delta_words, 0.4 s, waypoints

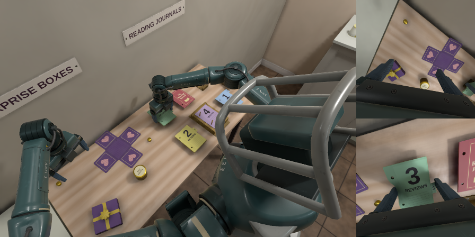R -84 787 574, 1 100 1, 69 -1 73, 95. L -366 637 261, -1 100 1, 39 0 92, 110. Base. Camera 822, -1 82 57, 100 1 0

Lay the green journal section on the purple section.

R right 9 up 47 tipaway 0 close 1 L right 0
